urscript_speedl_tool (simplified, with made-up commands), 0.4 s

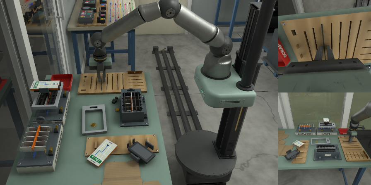R -189 794 1223, 0 100 0, 100 0 7, 14. Base. Camera 1674, 1 58 81, 100 -1 0

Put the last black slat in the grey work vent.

speedl(in_tool([0.000, 0.000, 0.000, 0.00, 0.00, 0.00]), a=5)
rq_move(255)
set_base([0.000, 0.000, 0.000])
